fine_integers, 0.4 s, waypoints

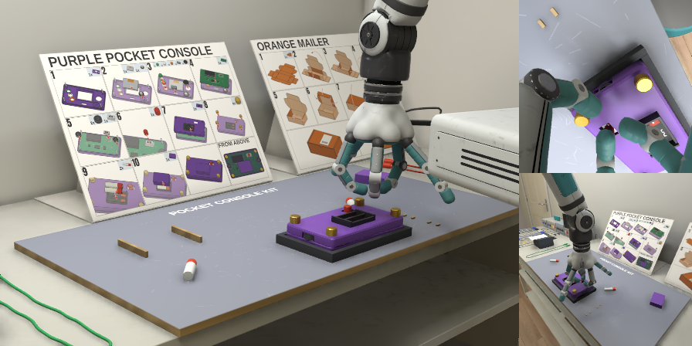R 414 107 69, -2 4 -100, -28 96 5, 24, tips 0 -19 133, 112 -36 129, 12 16 133, -12 16 132, -113 -37 129. Base. Camera -617 859 424, 86 -45 -25, -46 -89 2
41390,10716,6922,4499,-30938,-682,2365,0,-1913,13279,11229,-3643,12914,1190,1640,13263,-1171,1630,13238,-11291,-3661,12912,0,0,0

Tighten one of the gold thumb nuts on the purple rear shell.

37504,9623,6599,14882,-27674,-25,2359,0,-1923,13284,11200,-3675,12970,1177,1636,13242,-1161,1656,13236,-11358,-3704,12845,24,-14,-2
